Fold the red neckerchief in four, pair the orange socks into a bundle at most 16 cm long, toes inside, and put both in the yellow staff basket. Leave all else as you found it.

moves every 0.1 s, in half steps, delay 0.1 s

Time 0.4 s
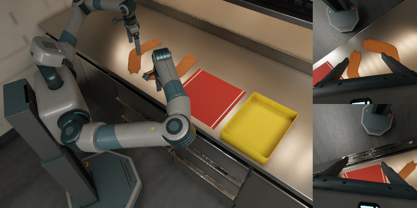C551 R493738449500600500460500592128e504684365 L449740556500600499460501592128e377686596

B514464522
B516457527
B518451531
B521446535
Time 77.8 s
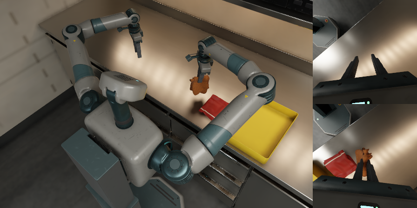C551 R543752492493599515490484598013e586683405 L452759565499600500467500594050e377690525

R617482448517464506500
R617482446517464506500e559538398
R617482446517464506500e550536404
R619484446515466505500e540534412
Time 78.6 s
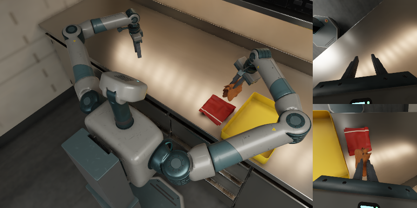C551 R584747474477593528453464581012e605695370 L452759565499600500467500594050e376690525

R619502446516470503500
R619506446516470503500
R610506449514472503500
R577504464510480502500
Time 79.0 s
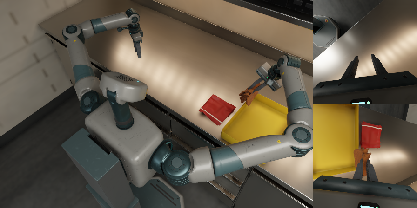C551 R605747464469590531440456567012e608702361 L452759565499600500467500594050e376690525

R536502481
hold
hold
R498496498
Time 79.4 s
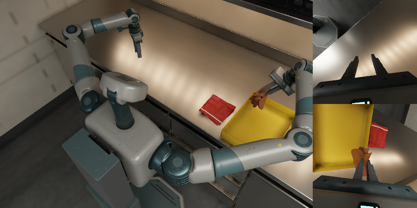C551 R615748460465588532436453560012e608704360 L452759565499600500467500594050e376690525

hold
hold
hold
hold
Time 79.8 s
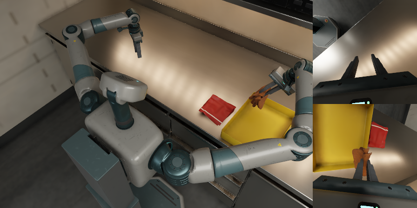C551 R615748460466588532435453560012e608704360 L452759565499600500467500594050e377690525

hold
hold
R498498498502498500500
hold
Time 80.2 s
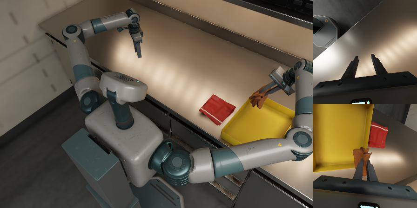C551 R615748460466588532435453560012e608704360 L452759565499600500467500594050e377690525

hold
hold
hold
hold
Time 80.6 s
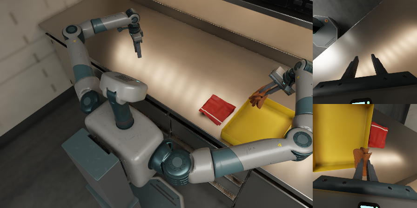C551 R615748460465588532435453560012e608704360 L452759565499600500467500594050e377690525

hold
hold
hold
hold
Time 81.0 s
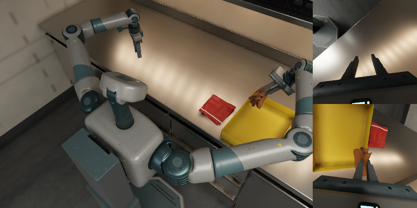C551 R615748460465588532435453560012e608704360 L452759565499600500467500594050e377690525

R510530490e502510500
R520562484e504526493
R529588477e504538489
R532592472
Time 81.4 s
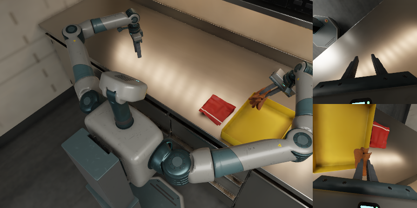C551 R617752459465588532435453560012e608706359 L452759565499600500467500594050e377690525

R542580464
R550566455
R553556451
R551550451
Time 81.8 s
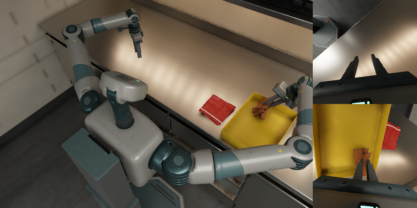C551 R624768453465588532435452560012e609713355 L452759565499600500467500594050e376690525

R548550453500500498500
R543546458500500498510
R531532469498500498504
R518512481498500498510
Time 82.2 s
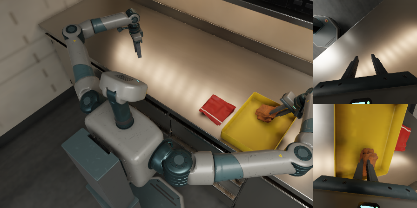C551 R632776446465588532435453560012e609717351 L452759565499600500467500594050e376690525

R511500488
R508490489497500495500
R511470486495500493500
R513446484492502490500
